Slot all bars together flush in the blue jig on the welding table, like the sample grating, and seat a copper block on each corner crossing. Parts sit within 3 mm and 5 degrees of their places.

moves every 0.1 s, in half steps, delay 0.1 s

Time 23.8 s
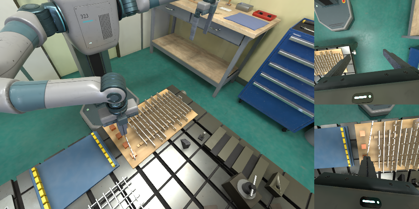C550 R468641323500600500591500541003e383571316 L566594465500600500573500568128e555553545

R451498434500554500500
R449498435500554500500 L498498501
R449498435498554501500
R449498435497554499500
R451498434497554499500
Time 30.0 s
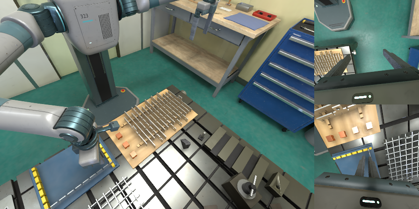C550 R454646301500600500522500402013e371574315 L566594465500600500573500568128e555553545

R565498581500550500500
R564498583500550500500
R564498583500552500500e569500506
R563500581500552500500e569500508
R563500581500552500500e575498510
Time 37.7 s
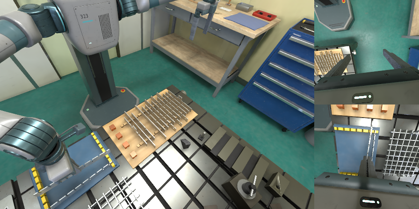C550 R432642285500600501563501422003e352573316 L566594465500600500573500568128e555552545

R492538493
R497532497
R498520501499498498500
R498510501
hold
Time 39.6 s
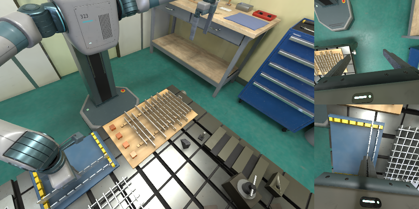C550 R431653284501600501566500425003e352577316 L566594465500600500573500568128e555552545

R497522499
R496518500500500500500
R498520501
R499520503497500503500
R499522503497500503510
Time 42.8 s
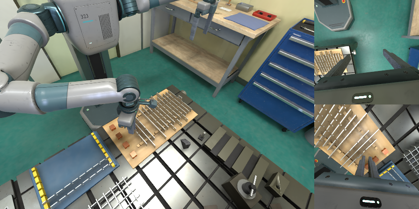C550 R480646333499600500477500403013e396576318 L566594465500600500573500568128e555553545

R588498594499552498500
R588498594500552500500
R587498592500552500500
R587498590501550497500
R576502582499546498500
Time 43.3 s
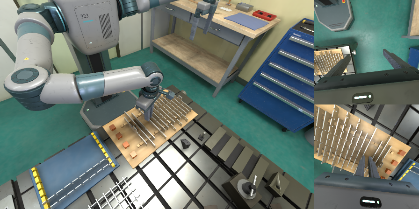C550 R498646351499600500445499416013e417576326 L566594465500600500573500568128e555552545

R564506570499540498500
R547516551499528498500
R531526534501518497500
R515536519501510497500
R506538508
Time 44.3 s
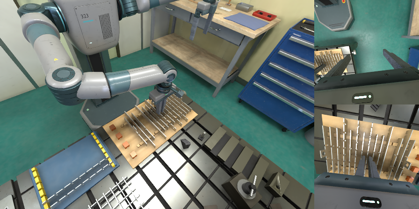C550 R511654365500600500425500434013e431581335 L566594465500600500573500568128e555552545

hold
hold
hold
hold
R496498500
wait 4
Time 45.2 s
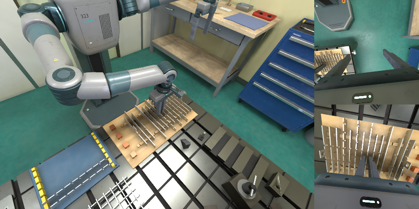C550 R511654365500600500425500434013e431581335 L566594465500600500573500568128e555552545

R497502499
R497508499
R496518500
R496524500
R497524499
R497518499
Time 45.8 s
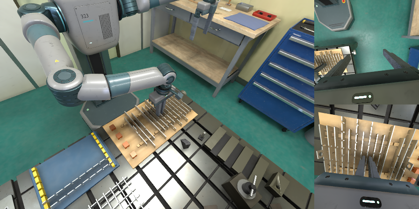C550 R511657365500600500425500434013e431583335 L566594465500600500573500568128e555552545

R498512501
hold
hold
R497500499500500500487
R497498499
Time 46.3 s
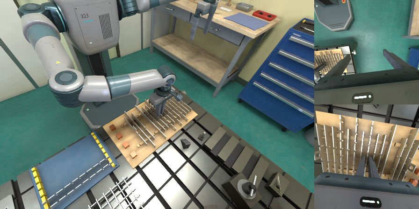C550 R511659365500600500425500434013e431584335 L566594465500600500573500568128e555552545

hold
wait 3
R498486501
R498474501
R498448501
R496428500
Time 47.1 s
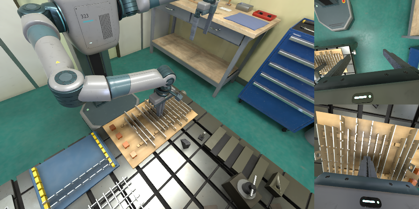C550 R511658365500600500425500434003e431584335 L566594465500600500573500568128e555552545

R488410492499496498500
R477406484500490500500
R457426469500478500500
R437450454500470500500
R418474438500460500500
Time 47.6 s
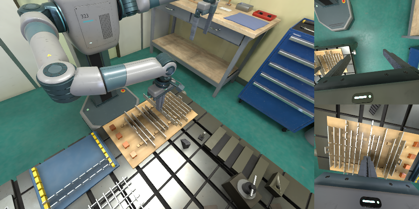C550 R508644363500600500428500431003e428575332 L566594465500600500573500568128e555552545

R404488427500454500500
R397494421501450502500
R393496419501448502500
R391498418501446502500e389492458
R391498418501446502500 Le501498497
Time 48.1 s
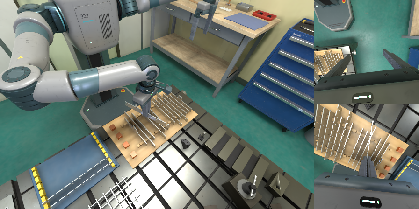C550 R489641347500600500455500411003e405573321 L566594465500600500573500568128e555553545

R391498418500446500500
R392496417500446500500
R390498416500446500500
R390498416501448502500
R391498418501448502500
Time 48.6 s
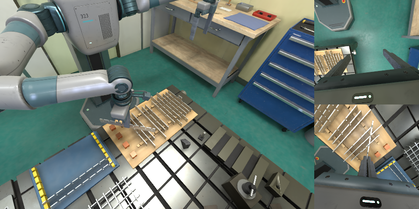C550 R468641331500600500490500400003e382572315 L566594465500600500573500568128e555552545

R391498418498448501500
R391498418498446501500
R391496418500446500500
R391496418501446502500
R392498417501446502500
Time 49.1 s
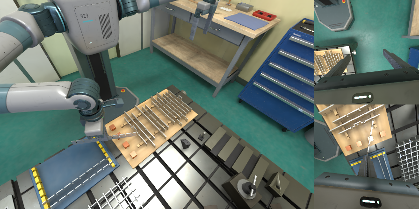C550 R450641317500600500522500403003e364573315 L566594465500600500573500568128e555552545

R393498419500446500500
R396498420500448500500
R405500429498454501500
R418504440498460501500
R441516456498472501500
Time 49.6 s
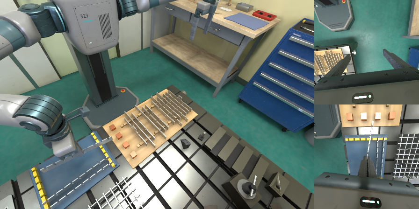C550 R428641300500600500557500418003e343573318 L566594465500600500573500568128e555552545

R461528472500480500500e476504506
R478536486
R489538494
R495530498
R498522501
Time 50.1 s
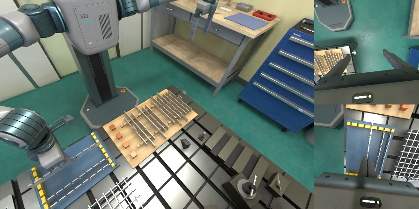C550 R421647295500600500566500425003e340575319 L566594465500600500573500568128e555552545

hold
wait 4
R498498501
hold
hold
R501498502
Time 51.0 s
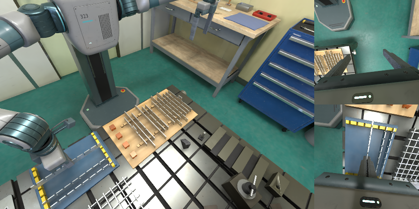C550 R421650295500600500566500425003e340575319 L566594465500600500573500568128e555552545

hold
hold
R498508501
R498518501501500497500
R497526499
R497528499502500495500
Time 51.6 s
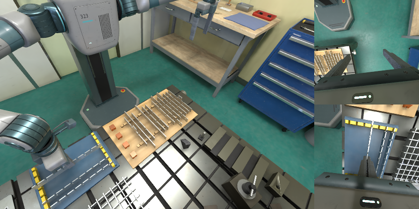C550 R422652294500600501566500425003e340576319 L566594465500600500573500568128e555552545

R497524497
R495520498
R497518499498500501500
R497522499
R498524501499500503500
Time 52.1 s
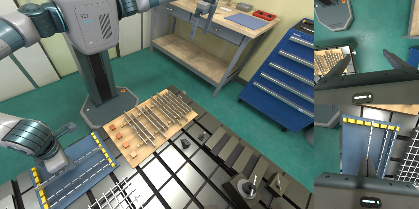C550 R422656294501600500566500425003e340578319 L566594465500600500573500568128e555552545

R498524501499500503510
R498518501498500501500
hold
R498504501
hold
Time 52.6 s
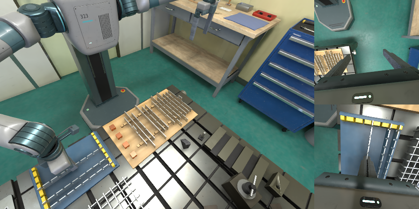C550 R421660294500600500566500425013e340579319 L566594465500600500573500568128e555552545

hold
hold
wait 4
R501496502
hold
hold
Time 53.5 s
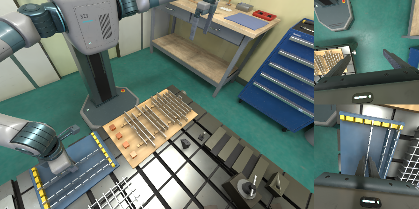C550 R422660294500600500566500425013e341579319 L566594465500600500573500568128e555552545

hold
R498488501
R498476501
R499454503
R504436505500502500500
R515430515500508500500
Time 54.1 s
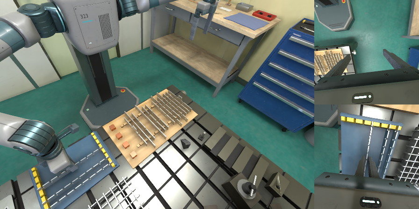C550 R422656294500600500566499425013e340577319 L566594465500600500573500568128e555552545

R532436527500516500500
R556454547500526500500e549482487
R576474562500536500500e563490485
R593488576500542500500e582496483
R602496586500548500500e596504483
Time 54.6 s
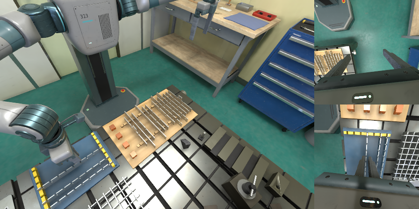C550 R431646301500600499554499416013e348574317 L566594465500600500573500568128e555552545

R608498590500550500500e605506486
R612498592500552500500e613504489
R612498592502552499500
R612498592502552499500
R612498592502552499500
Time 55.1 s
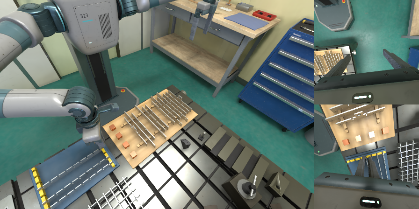C550 R452646318500600499523500403013e370575315 L566594465500600500573500568128e555552545

R612498594499554498500
R612498594499554498500
R612498592499554498500
R612498592501552497500e629502528
R612500592501552497500
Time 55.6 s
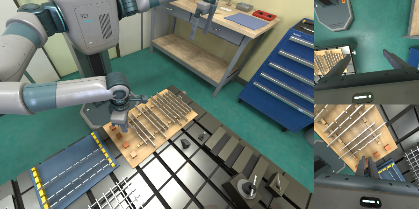C550 R474646336500600499487499401013e394577318 L566594465500600500573500568128e555552545

R612498592501552497500
R612498592500552500500
R612498592500552500500
R612498592499552498500
R609498591499552498500
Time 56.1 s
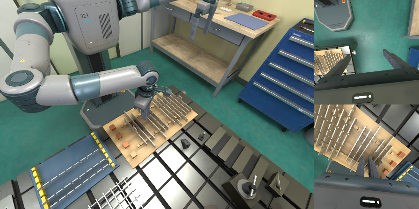C550 R497646354499600500454500411013e419577327 L566594465500600500573500568128e555552545

R605498587499550498500
R592500579501544497500
R579506568501538497500
R557516549499528498500
R539526533499518498500
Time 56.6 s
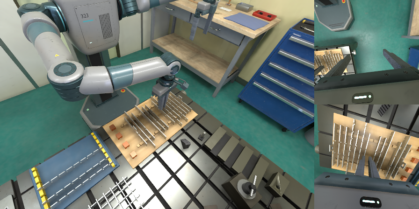C550 R515646368499600500430500428013e435578337 L566594465500600500573500568128e555552545

R521534517499510498500
R508538507
R502532504
R498522501
hold
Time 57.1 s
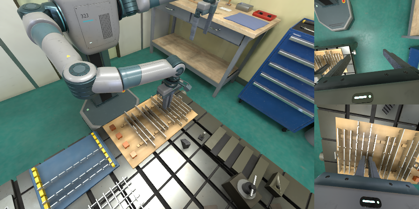C550 R520653372500600500425500434013e440582342 L566594465500600500573500568128e555552545

hold
R497500499
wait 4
R496498500
hold
hold
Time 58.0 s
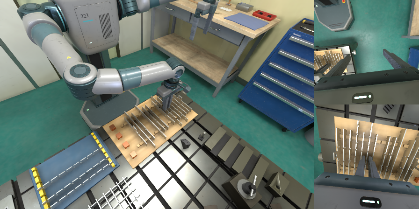C550 R520654372500600500425500434013e440583342 L566594465500600500573500568128e555552545

R496498500
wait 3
R498502501
R500508500
R500518500
R500524500
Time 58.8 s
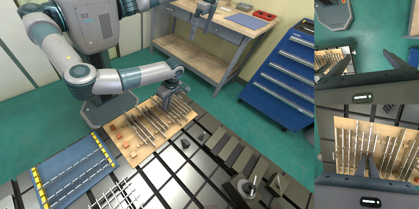C550 R520655372500600500425500434013e440583342 L566594465500600500573500568128e555552545

R498524501
R498520501
R496512502
hold
hold
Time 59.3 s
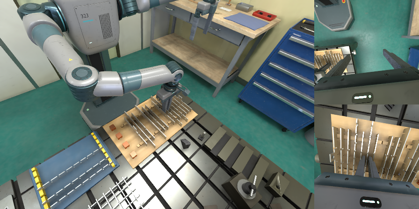C550 R520659372500600500425500434013e440585342 L566594465500600500573500568128e555552545

R498498501500500500487
hold
hold
hold
hold
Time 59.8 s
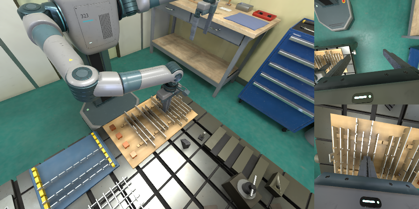C550 R520659373500600500425500434003e440586342 L566594465500600500573500568128e555552545

hold
R498488501
R497476499
R497454499
R497434499
R489416496500496500500
R479408487500492500500
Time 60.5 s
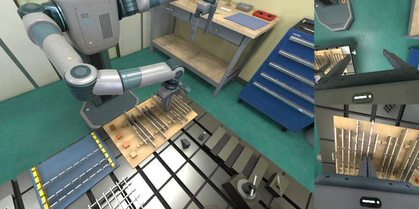C550 R520653372500600500425500434003e440581341 L566594465500600500573500568128e555552545

R461422476500484500500
R440446463500476500500
R416470450500468500500
R399484440500460500500
R386492431501454502500
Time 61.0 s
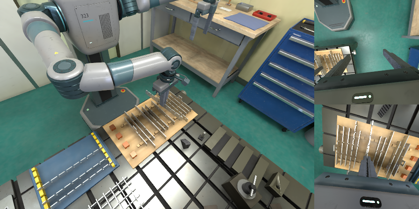C550 R510641366501600500435500424003e429575332 L566594465500600500573500568128e555552545

R380494427501450502500
R377496426501450502500
R376498424501450502500
R376498424501450502500e376494453
R373498423501450502500 Le502500495
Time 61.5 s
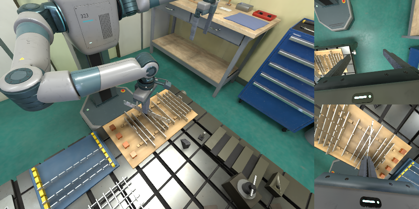C550 R490641354501600500460500408003e410575323 L566594465500600500573500568128e555552545

R374498425500448500500
R374496425500448500500
R374500425500450500500
R374498425501450502500
R376498424499450503500
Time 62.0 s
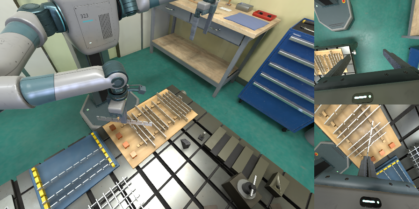C550 R464641337501600500497500400003e378574315 L566594465500600500573500568128e555552545

R376498424499450503500
R376498424498448501500
R374496425500448500500
R374496425500448500500
R376496424500450500500
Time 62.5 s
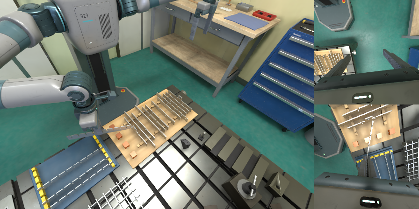C550 R440641322500600500531500405003e352574316 L566594465500600500573500568128e555552545

R381498426499452503500
R387498430499454503500
R400502439499460503500
R417508452500466500500
R441518467500476500500
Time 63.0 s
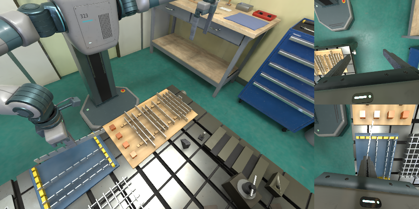C550 R418641309500600500559500419003e333574322 L566594465500600500573500568128e555552545

R462528480e472502510
R480536489
R491538495498496501500
R497530499
R498520501
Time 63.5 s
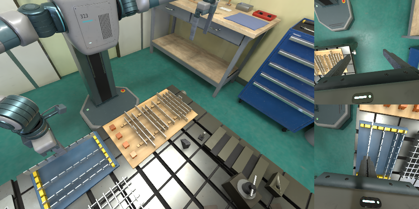C550 R412647305500600500566500424003e329575323 L566594465500600500573500568128e555552545

hold
hold
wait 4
R501498502
hold
hold
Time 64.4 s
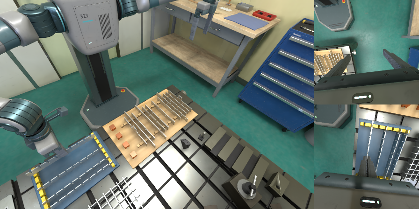C550 R412649305500600499566500425003e329575323 L566594465500600500573500568128e555552545

R501504502502500499500
R501512502
R501522502503502497500
R501528502505502496500
R498524501
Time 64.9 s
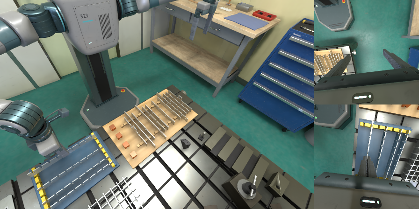C550 R412652305500600501566500425003e329576323 L566594465500600500573500568128e555552545

R497520499
R497514499
R497512499
R498514501
R499518503498500501500
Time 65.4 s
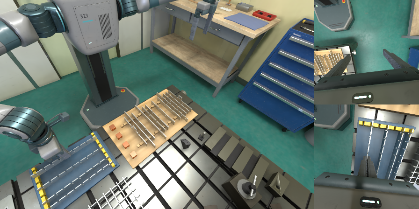C550 R412656305502600502565500424003e329578323 L566594465500600500573500568128e555552545

R499518503496500502500
R501518502495500504510
R501512502
hold
hold
